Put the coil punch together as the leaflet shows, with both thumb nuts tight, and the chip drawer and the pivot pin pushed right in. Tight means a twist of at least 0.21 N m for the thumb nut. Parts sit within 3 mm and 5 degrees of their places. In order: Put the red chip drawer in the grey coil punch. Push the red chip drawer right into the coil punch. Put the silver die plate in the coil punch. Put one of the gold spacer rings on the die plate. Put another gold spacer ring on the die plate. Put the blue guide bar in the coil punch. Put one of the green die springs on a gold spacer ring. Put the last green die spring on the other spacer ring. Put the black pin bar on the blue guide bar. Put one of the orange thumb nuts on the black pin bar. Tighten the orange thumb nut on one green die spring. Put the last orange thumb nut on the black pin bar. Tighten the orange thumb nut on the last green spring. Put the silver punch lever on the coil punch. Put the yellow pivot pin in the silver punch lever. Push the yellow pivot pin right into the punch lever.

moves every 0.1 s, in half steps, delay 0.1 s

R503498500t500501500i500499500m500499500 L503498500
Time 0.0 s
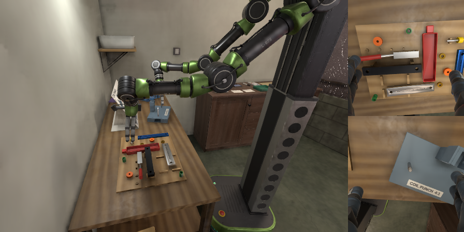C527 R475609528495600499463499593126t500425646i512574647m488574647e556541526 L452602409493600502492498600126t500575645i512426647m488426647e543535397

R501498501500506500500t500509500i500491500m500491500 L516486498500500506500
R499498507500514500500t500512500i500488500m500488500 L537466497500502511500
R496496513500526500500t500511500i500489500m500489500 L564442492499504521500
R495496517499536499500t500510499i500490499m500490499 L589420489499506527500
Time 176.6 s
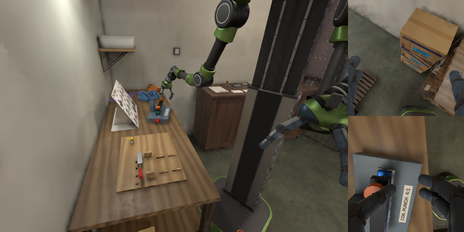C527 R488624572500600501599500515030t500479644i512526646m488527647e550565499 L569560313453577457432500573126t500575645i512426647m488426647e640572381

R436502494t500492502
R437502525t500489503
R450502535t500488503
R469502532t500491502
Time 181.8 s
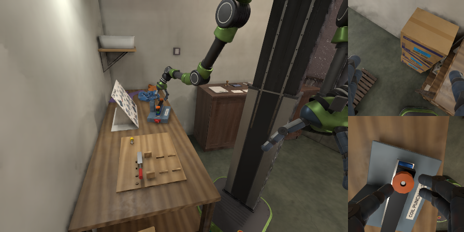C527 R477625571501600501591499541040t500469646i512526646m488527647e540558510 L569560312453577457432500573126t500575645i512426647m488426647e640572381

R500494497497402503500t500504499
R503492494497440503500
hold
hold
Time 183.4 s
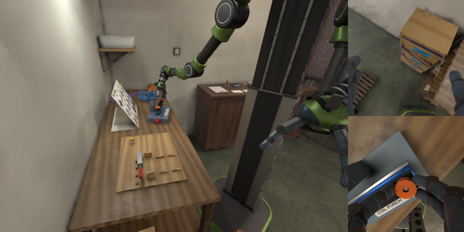C527 R476625572500600500559500581022t500479645i512517647m488519647e535552517 L569560313453577457432500573126t500575645i512426647m488426647e640572381

R503498500500506500500t500533483i500477489m500475489
R503498500501540499500m500474489
R504496501500578500500
R504496501501610501500t500531484
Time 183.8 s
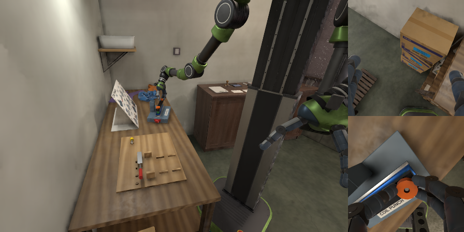C527 R476625572501600500571499571020t500481644i512516646m488519646e537554514 L569560313453577457432500573126t500575645i512426647m488426647e640572381

R506496500501626501500
R504496499500634503500
R504496499500630503500
R504496499500598503500
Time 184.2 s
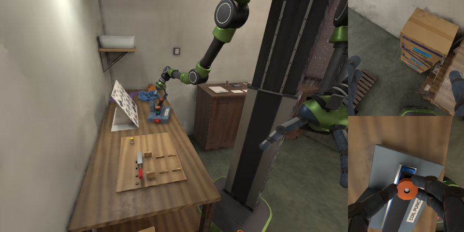C527 R476625572501600500599499512019t500481644i512515645m488519646e543562504 L568560313453577457432500573126t500575645i512426647m488426647e640572381

R504496496i500480491m500474488
hold
hold
R504496496
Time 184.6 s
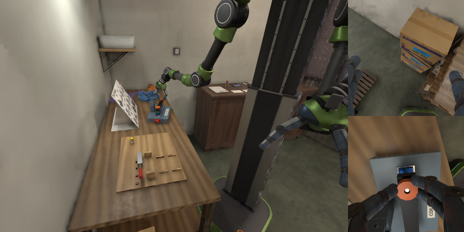C527 R476625572500600500599500488019t500481644i512515645m488519646e545563501 L569560313453577457432500573126t500575645i512426647m488426647e640572381

hold
Rt500524490i500485494m500479492
Rt500508497i500495498m500493498
Rt500499500i500501500m500501500
Rt500498500i500502500m500502500
Rt500497500i500503500m500503500
Rt500497500i500504500m500504500
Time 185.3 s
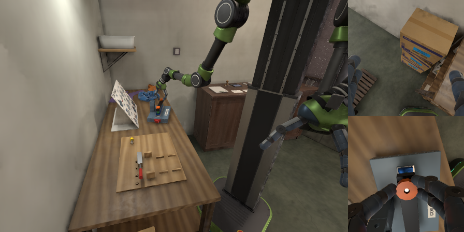C527 R476625572500600500599500487025t500477645i512517646m488521647e545564500 L569560313453577457432500573126t500575645i512426647m488426647e640572381

Rt500494500i500509500m500505500
Ri500510500
Rt500497500
Ri500503501
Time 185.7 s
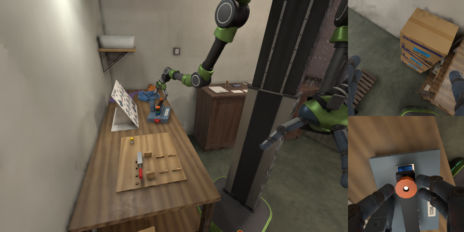C527 R476625572500600500599500487037t500472645i512526646m488526647e545564500 L569560312453577457432500573126t500575645i512426647m488426647e640572381

hold
Ri500499500
Ri500499500
hold
R503492500
R503470500
R503444494501498501500
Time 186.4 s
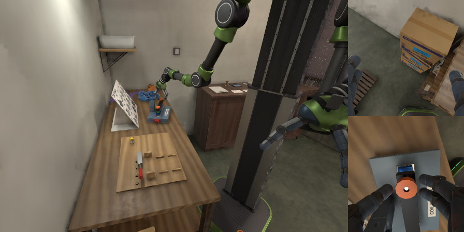C527 R476625572500600500599500487038t500472645i512527647m488527647e545564500 L569560313453577457432500573126t500575645i512426647m488426647e640572381

R499434463503490506500
R496438427503478508500
R494456388506466511500
R489472367509458514500
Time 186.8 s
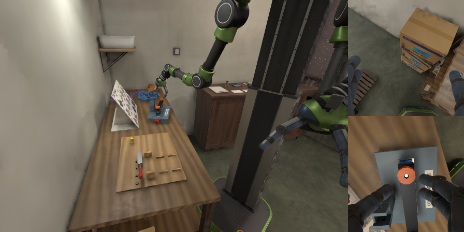C527 R476616566497600502600503493038t500472645i512527647m488527647e548567494 L569560313453577456432500573126t500575645i512426647m488426647e640572381

R489486356509454517500
R489494350509452517500
R489498350507452515500
R490502352507452515500
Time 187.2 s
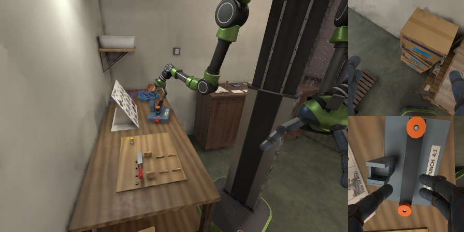C527 R473613544488599505598510518038t500472645i512527647m488527647e557571480 L569560312453577457432500573126t500575645i512426647m488426647e640572381

R490506352506452517500
R489508353507452518500
R489510353507452518500
R489512353507452518500
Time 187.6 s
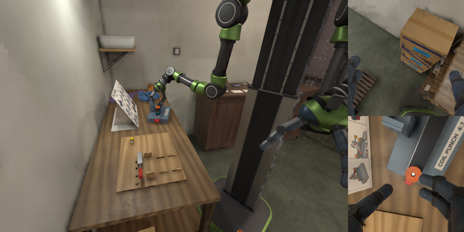C527 R471614521479598506589517543038t500472645i512527647m488527647e566572470 L569560312453577457432500573126t500575645i512426647m488426647e640572381

R489516353509452517500
R489520353509452517500
R491522354509454517500
R491526354506454517500
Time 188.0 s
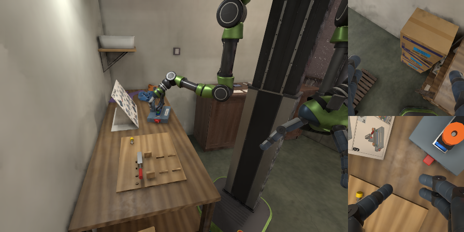C527 R468617498469595504573521565038t500472645i512527647m488527647e575572465 L569560312453577457432500573126t500575645i512426647m488426647e640572381

R489528356506454517500
R488530357506452517500
R488534360506454517500
R491534366507456515500
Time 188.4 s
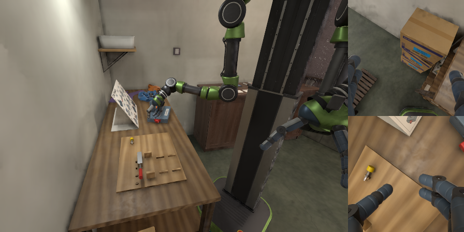C527 R466621475460592500553523582038t500472645i512527647m488527647e581571465 L569560312453577457432500573126t500575645i512426647m488426647e640572381

R491532383506462514500
R493528404507464513500
R496520438516454510500
R498512468526438508500
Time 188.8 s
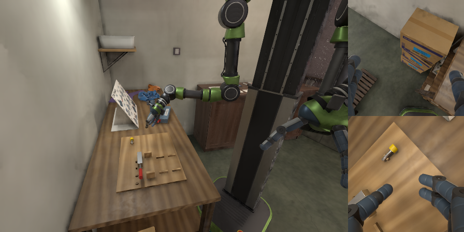C527 R465626457454589495533522592038t500472645i512527647m488527647e581571467 L569560312453577457432500573126t500575645i512426647m488426647e640572381

R500504489540418508500
R500500497548400508500
R500498500557388508500
R501500501562380507500
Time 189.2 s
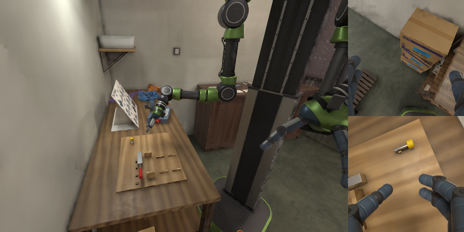C527 R464627454453588493490502599038t500472645i512527647m488527647e573572468 L569560312453577457432500573126t500575645i512426647m488426647e640572382

R501498501565378507500
R501498501565376507500
R501498501565376507500
R501498501565376507500
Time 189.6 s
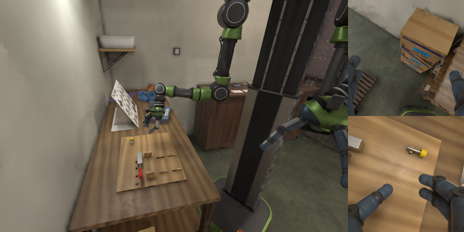C527 R464627454452588493433469567038t500472645i512527647m488527647e564572469 L569560312453577457432500573126t500575645i512426647m488426647e640572382

R503498500567376509500
R503496500567376509500
R503498500568376507500
R503496500568376507500
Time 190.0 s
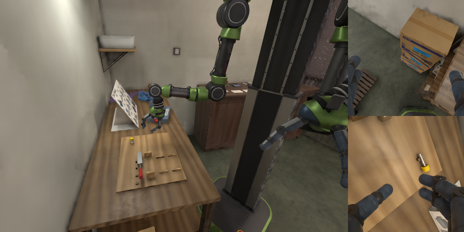C527 R464627454453588492412452498038t500472645i512527647m488527647e561572468 L569560312453577457432500573126t500575645i512426647m488426647e640572382

R503498500567376509500
R503498500567376509500
R504498501567374509500
R504498501568374510500
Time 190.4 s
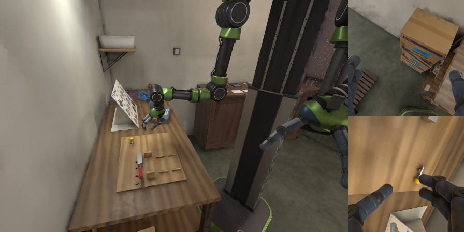C527 R464627454453588492440462430038t500472645i512527647m488527647e564572467 L569560312453577457432500573126t500575645i512426647m488426647e640572382

R503498503568374510500
R503500503568376510500
R503498503567376512500
R503498500567376512500
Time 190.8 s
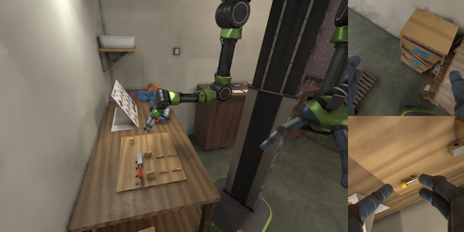C527 R464627454454589492501492400038t500472645i512527647m488527647e572572470 L569560312453577457432500573126t500575645i512426647m488426647e640572382

R503498500567374512500
R504500501567374512500
R504500501564376512500
R504500501561382512500
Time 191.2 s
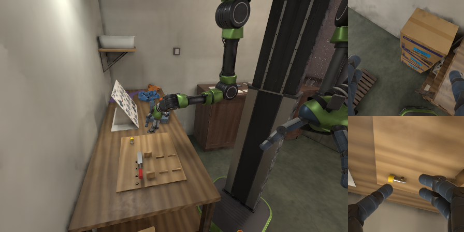C527 R464627454455589493563526427038t500472645i512527647m488527647e582571473 L569560312453577457432500573126t500575645i512426647m488426647e640572382

R503498500553396512500
R501498501543412511500
R497498489535436506500
R492498468530460498500
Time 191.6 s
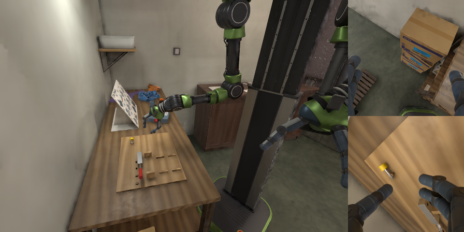C527 R465628453455589493588543480038t500472645i512527647m488527647e588570473 L569560312453577457432500573126t500575645i512426647m488426647e640572381

R490502435531476488500
R489506405535484478500
R485508386539488474500
R485508377542490471500
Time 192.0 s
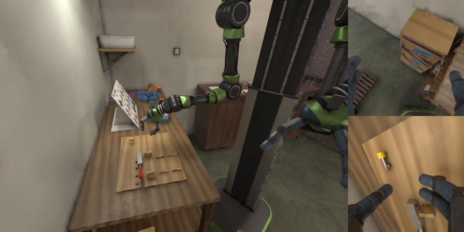C527 R463628444461592503592539501038t500472645i512527647m488527647e578572473 L569560312453577457432500573126t500575645i512426647m488426647e640572381

R485508372542490471500
R487508370542490468500
R488510369542490468500
R488510371541490470500
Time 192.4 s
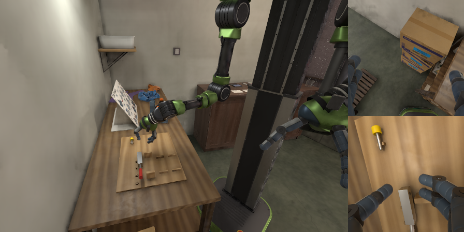C527 R460631424476594523597522513038t500472645i512527647m488527647e559571461 L569560312453577457432500573126t500575645i512426647m488426647e640572382

R490508381538490473500
R490506398532490475500
R495502428522494483500
R498500459513496490500
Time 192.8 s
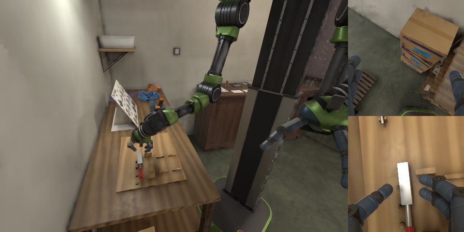C527 R459632407488590541598504521038t500472645i512527647m488527647e544566445 L569560312453577457432500573126t500575645i512426647m488426647e640572382

hold
hold
hold
hold
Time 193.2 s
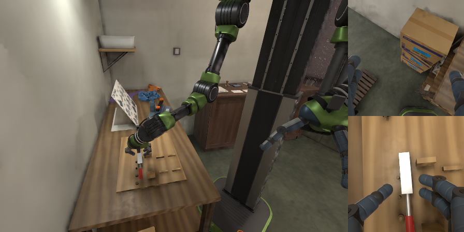C527 R459632403490589544598500522038t500472645i512527647m488527647e542564442 L569560312453577457432500573126t500575645i512426647m488426647e640572382

R501502501
R499520504
R497540509
R496552513497500500500
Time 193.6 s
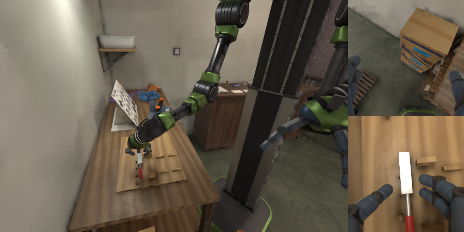C527 R458634403490589544598500522038t500472645i512527647m488527647e541564442 L569560312453577457432500573126t500575645i512426647m488426647e640572382

R497554514497500500500
R497550511
R499544510
R500540508
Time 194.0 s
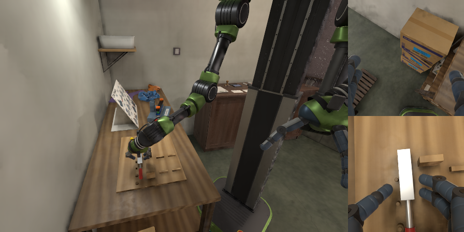C527 R458642405490589544598500522038t500472645i512527647m488527647e539563441 L569560312453577457432500573126t500575645i512426647m488426647e640572382

R500536508
R502524507
hold
hold
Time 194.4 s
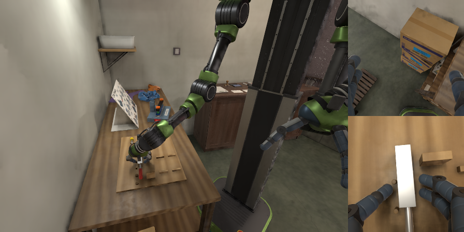C527 R458648406490589544598500522038t500472645i512527647m488527647e538562440 L569560312453577457432500573126t500575645i512426647m488426647e640572382

R501500501
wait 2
Rt500503500i500496500m500496500
Rt500504500i500495500m500495500
Rt500504500i500495500
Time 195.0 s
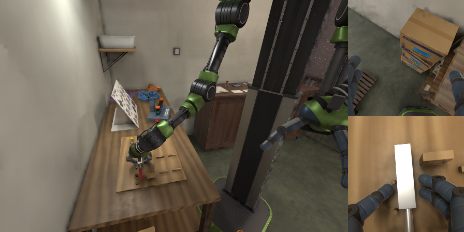C527 R458648406490590543598500522034t500474645i512525647m488525647e538562440 L569560312453577457432500573126t500575645i512426647m488426647e640572382

Rt500504501i500495500m500495500
Rt500504500i500495500m500495500
Rt500504500i500495500m500495500
Rt500505500i500495500m500495500
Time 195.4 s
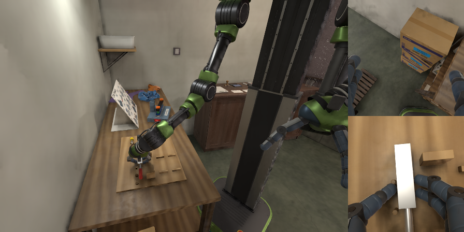C527 R458648406490590543598500522024t500478645i512519647m488520647e538562440 L569560312453577457432500573126t500575645i512426647m488426647e640572382

Rt500505500i500499500m500495500
Rt500505498i500495498m500495498
Rt500517493i500486495m500487495
Rt500528485i500478490m500478490
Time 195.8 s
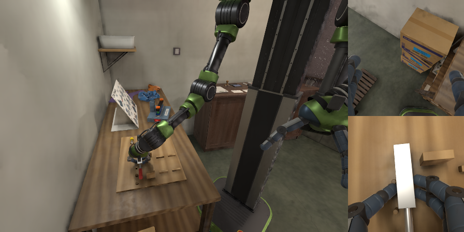C527 R457648406490590543598500522020t500479645i512517646m488517646e538562440 L569560312453577457432500573126t500575645i512426647m488426647e640572382

Rt500528485
R504496504t500530484i500478490m500478490
R504480504
R503460506500502500500
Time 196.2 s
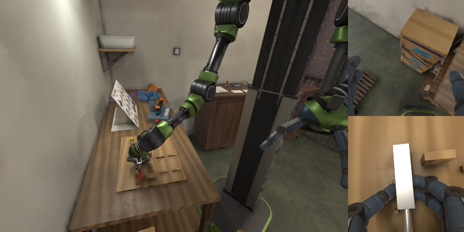C527 R458648406490590543597500522018t500481645i512516646m488516646e538563440 L569560312453577457432500573126t500575645i512426647m488426647e640572382

R503432517497506503500
R505414532494510509500
R510404565489518514500
R514408595485526521500
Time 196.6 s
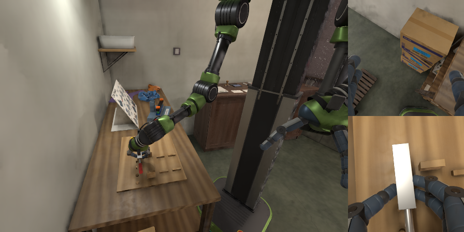C527 R458637410489590541598504518017t500482644i512516646m488516646e544566447 L569560312453577457432500573126t500575645i512426647m488426647e640572382

R516414619481534526500
R518424631481538529500
R518432634479538530500
R519440633479538530500
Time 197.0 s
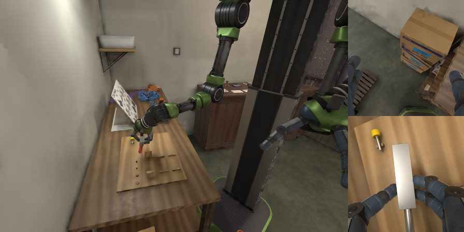C527 R460626429483593534598519498017t500482644i512516646m488516646e557571460 L569560312453577457432500573126t500575645i512426647m488426647e640572382

R519446633479538530500
R519452633479538530500
R521460634479538530500t500527486i500477489m500477489
R521466634479538530500
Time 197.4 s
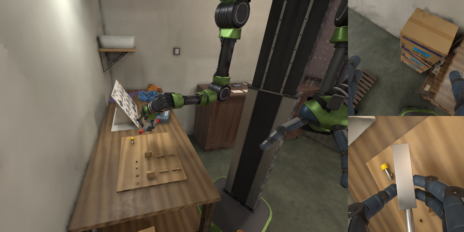C527 R462618449474593527591532475017t500482644i512516646m488517646e570572469 L569560312453577457432500573126t500575645i512426647m488426647e640572382

R521472634479538530500
R519478633481538531500
R519484633481538531500
R521490631479538530500
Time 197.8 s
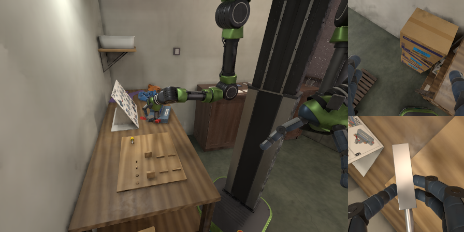C527 R465615470465591522578542454017t500482644i512516646m488517646e582571472 L569560312453577457432500573126t500575645i512426647m488426647e640572382

R521496631479538530500
R521504631479538530500
R519510630479538530500
R519516627481536529500
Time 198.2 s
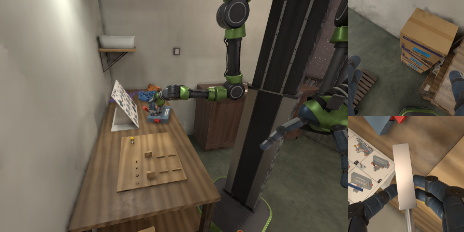C527 R467616490455587520560546434017t500482644i512517646m488517646e589570469 L569560312453577457432500573126t500575645i512426647m488426647e640572382

R519520610483532526500
R516522590483530523500
R509516559478540520500
R506508531468554519500
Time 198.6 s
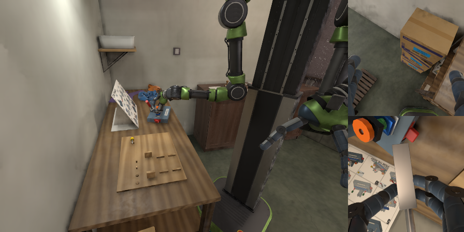C527 R469619506448583520541545420017t500482643i512517646m488517646e590570464 L569560312453577457432500573126t500575645i512426647m488426647e640572381

R503500514455574521500t500526487i500476488m500476488
R503498506444590524500
R503496503437600525500
R501496499431606525500
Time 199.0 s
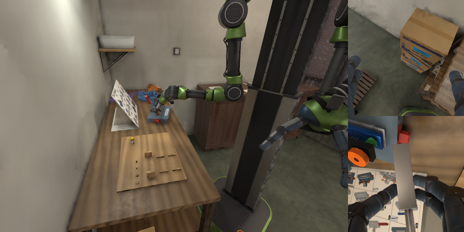C527 R469620507446582521497523403017t500482644i512516646m488517646e584571466 L569560312453577457432500573126t500575645i512426647m488426647e640572381

R501496499428610525500
R503496497427612527500
R503496497427612527500
R504494499427612527500
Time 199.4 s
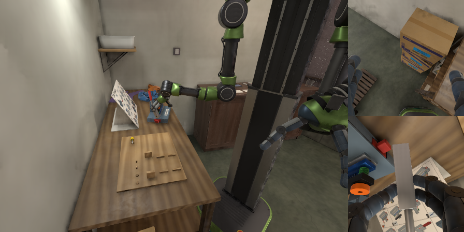C527 R469620507446581521442482420017t500482644i512516646m488517646e574572468 L569560312453577457432500573126t500575645i512426647m488426647e640572382

R503494500427610527500
R503494500426610528500
R503496500426610528500
R503494500426610528500
